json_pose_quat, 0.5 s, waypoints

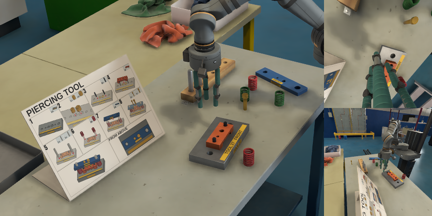R 510 268 114, 0 -2 -100, -35 -93 2, 43. Base. Camera -315 1513 1081, 53 -65 -55, -80 -59 -8
{"arm": {"position": [0.510, 0.268, 0.114], "rotation": [0.009, 0.984, -0.180, 0.000], "gripper": 0.043}, "base": [0.000, 0.000, 0.000]}

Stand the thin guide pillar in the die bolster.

{"arm": {"position": [0.665, 0.135, 0.149], "rotation": [0.000, 0.986, -0.168, 0.000], "gripper": 0.038}}
